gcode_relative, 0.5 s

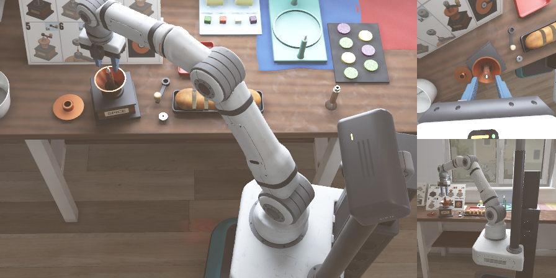R 591 -283 204, 0 0 -100, -99 16 0, 40. Base. Camera 185 652 1533, 6 -49 -87, -99 -16 2

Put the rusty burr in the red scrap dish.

G91 G1 X-0.2 Y-0.3 Z-45.7
